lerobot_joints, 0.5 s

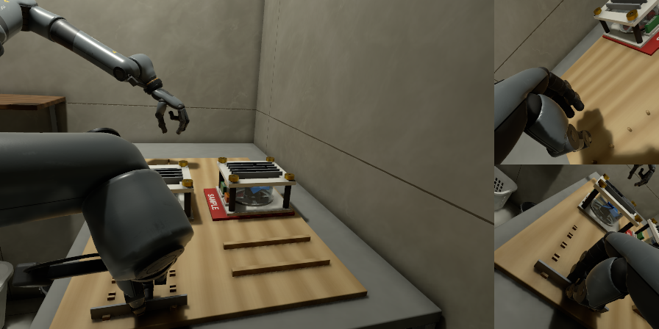R joints 30 79 -43 115 114 -58 -65, 455 -218 854, 0 8 -100, -4 100 8, 0, tips 17 39 123, 24 55 124, 6 54 124, -13 40 66. L joints 39 116 -58 125 87 -28 24, 508 417 970, 0 0 -100, -99 17 0, 30, tips 17 -23 123, 26 -70 125, 6 -70 125, -13 -40 67. Torso joints 636. Base. Camera 500 -567 1171, 26 92 -31, 97 -25 7
{"right_j1.pos": 29.8, "right_j2.pos": 79.0, "right_j3.pos": -42.5, "right_j4.pos": 115.3, "right_j5.pos": 114.4, "right_j6.pos": -58.0, "right_j7.pos": -65.0, "right_grip.pos": 0, "right_thumb_x.pos": 16.6, "right_thumb_y.pos": 38.8, "right_thumb_z.pos": 123.4, "right_index_x.pos": 24.2, "right_index_y.pos": 54.8, "right_index_z.pos": 124.3, "right_middle_x.pos": 5.6, "right_middle_y.pos": 54.4, "right_middle_z.pos": 124.3, "right_ring_x.pos": -13.1, "right_ring_y.pos": 40.4, "right_ring_z.pos": 65.7, "left_j1.pos": 39.3, "left_j2.pos": 116.3, "left_j3.pos": -57.6, "left_j4.pos": 124.9, "left_j5.pos": 86.8, "left_j6.pos": -28.2, "left_j7.pos": 23.7, "left_grip.pos": 31, "left_thumb_x.pos": 16.9, "left_thumb_y.pos": -23.5, "left_thumb_z.pos": 123.3, "left_index_x.pos": 25.6, "left_index_y.pos": -70.1, "left_index_z.pos": 124.5, "left_middle_x.pos": 5.6, "left_middle_y.pos": -70.1, "left_middle_z.pos": 124.8, "left_ring_x.pos": -13.1, "left_ring_y.pos": -40.1, "left_ring_z.pos": 66.8, "t1.pos": 636.4, "forward.pos": 0.0, "left.pos": 0.0, "turn_left.pos": 0.0}

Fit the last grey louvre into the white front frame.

{"right_j1.pos": 30.6, "right_j2.pos": 80.3, "right_j3.pos": -41.1, "right_j4.pos": 116.6, "right_j5.pos": 115.6, "right_j6.pos": -58.9, "right_j7.pos": -63.6, "right_grip.pos": 0, "right_thumb_x.pos": 20.3, "right_thumb_y.pos": 63.8, "right_thumb_z.pos": 112.9, "right_index_x.pos": 23.2, "right_index_y.pos": 43.8, "right_index_z.pos": 119.8, "right_middle_x.pos": 5.6, "right_middle_y.pos": 43.3, "right_middle_z.pos": 118.9, "right_ring_x.pos": -13.2, "right_ring_y.pos": 40.4, "right_ring_z.pos": 60.3, "left_j1.pos": 39.3, "left_j2.pos": 116.4, "left_j3.pos": -57.6, "left_j4.pos": 124.9, "left_j5.pos": 86.9, "left_j6.pos": -28.1, "left_j7.pos": 23.6, "left_grip.pos": 31, "left_thumb_x.pos": 16.7, "left_thumb_y.pos": -23.3, "left_thumb_z.pos": 123.3, "left_index_x.pos": 25.8, "left_index_y.pos": -70.2, "left_index_z.pos": 124.5, "left_middle_x.pos": 5.6, "left_middle_y.pos": -70.4, "left_middle_z.pos": 124.8, "left_ring_x.pos": -13.1, "left_ring_y.pos": -40.1, "left_ring_z.pos": 66.9, "t1.pos": 636.5, "forward.pos": 0.0, "left.pos": 0.0, "turn_left.pos": 0.0}
